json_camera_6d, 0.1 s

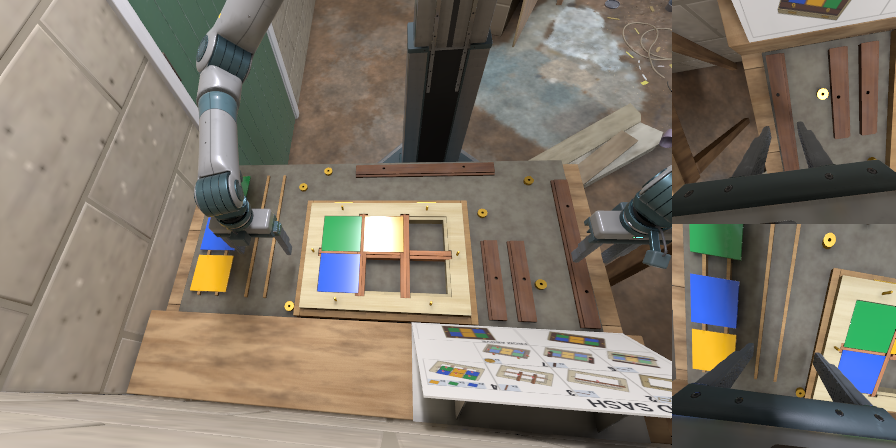R -176 61 874, 14 44 89, 99 0 -16, 110. L 558 70 771, 14 45 89, -99 -2 16, 49. Base. Camera 881, -13 -44 -89
{"right": {"position": [-0.176, 0.061, 0.874], "rotation": [0.071, -0.898, 0.435, 0.988, 0.003, -0.156], "gripper": 0.110}, "left": {"position": [0.558, 0.070, 0.771], "rotation": [-0.087, 0.895, -0.437, -0.987, -0.017, 0.161], "gripper": 0.049}, "base": [0.000, 0.000, 0.000]}

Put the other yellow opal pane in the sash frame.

{"right": {"position": [-0.258, 0.080, 0.882], "rotation": [0.074, -0.895, 0.440, 0.989, 0.008, -0.150], "gripper": 0.110}, "left": {"position": [0.558, 0.070, 0.771], "rotation": [-0.087, 0.896, -0.436, -0.987, -0.017, 0.161], "gripper": 0.049}, "base": [0.000, 0.000, 0.000]}
